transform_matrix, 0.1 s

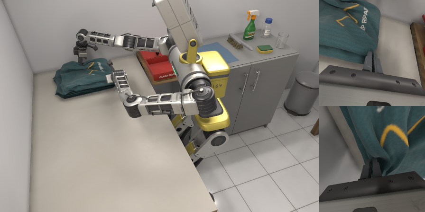R 597 -539 851, 29 -9 -95, -19 97 -15, 6. L 393 -334 847, 14 -78 -61, -98 -17 0, 3. Base. Camera 370 920 1748, -14 -72 -68, -98 20 -1
right matrix: -0.940 -0.188 0.286 0.597 -0.223 0.970 -0.094 -0.539 -0.260 -0.153 -0.954 0.851; gripper: 0.006
left matrix: 0.108 -0.985 0.137 0.393 -0.604 -0.174 -0.778 -0.334 0.790 0.001 -0.613 0.847; gripper: 0.003
base: 0.000 0.000 0.000

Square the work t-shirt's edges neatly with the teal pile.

right matrix: -0.938 -0.188 0.291 0.597 -0.228 0.967 -0.112 -0.544 -0.260 -0.172 -0.950 0.849; gripper: 0.007
left matrix: 0.113 -0.983 0.144 0.393 -0.603 -0.183 -0.777 -0.338 0.790 0.001 -0.613 0.845; gripper: 0.001
